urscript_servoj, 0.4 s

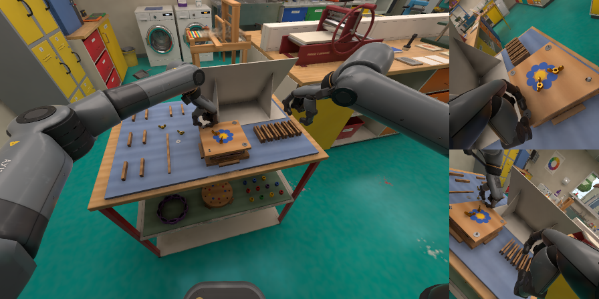R joints 43 80 -31 121 75 -67 29, 576 -235 190, 1 0 -100, 92 39 1, 17, tips 17 23 108, 26 70 109, 6 43 75, -13 40 67. L joints 79 39 -70 68 98 -69 -28, 675 78 78, -8 23 -97, -33 91 24, 4, tips 17 -30 108, 25 -57 108, 6 -44 68, -13 -41 61. Torso joints 567. Base. Head 0 47. Camera 130 -1 521, 68 -1 -73, -1 -100 0
servoj([0.7579, 1.3958, -0.5448, 2.1182, 1.3096, -1.1682, 0.5008]) # right
rq_move(209) # right
set_thumb([0.017, 0.023, 0.108]) # right
set_index([0.026, 0.070, 0.109]) # right
set_middle([0.006, 0.043, 0.075]) # right
set_ring([-0.013, 0.040, 0.067]) # right
servoj([1.3865, 0.6812, -1.2207, 1.1901, 1.7051, -1.1982, -0.4927]) # left
rq_move(244) # left
set_thumb([0.017, -0.030, 0.108]) # left
set_index([0.025, -0.057, 0.108]) # left
set_middle([0.006, -0.044, 0.068]) # left
set_ring([-0.013, -0.041, 0.061]) # left
set_torso([0.567])
set_base([0.000, 0.000, 0.0000])
set_head([-0.0084, 0.8189])

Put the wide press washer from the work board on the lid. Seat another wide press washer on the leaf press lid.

servoj([0.7565, 1.3968, -0.5439, 2.1176, 1.3108, -1.1669, 0.4994]) # right
rq_move(208) # right
set_thumb([0.017, 0.022, 0.108]) # right
set_middle([0.006, 0.044, 0.074]) # right
set_ring([-0.013, 0.040, 0.066]) # right
servoj([1.2616, 0.7896, -1.1178, 1.3185, 1.7586, -1.0391, -0.5575]) # left
rq_move(255) # left
set_thumb([0.018, -0.040, 0.104]) # left
set_index([0.024, -0.049, 0.105]) # left
set_middle([0.006, -0.044, 0.065]) # left
set_ring([-0.013, -0.042, 0.059]) # left
set_base([0.000, 0.000, -0.0002])
set_head([-0.0061, 0.8186])
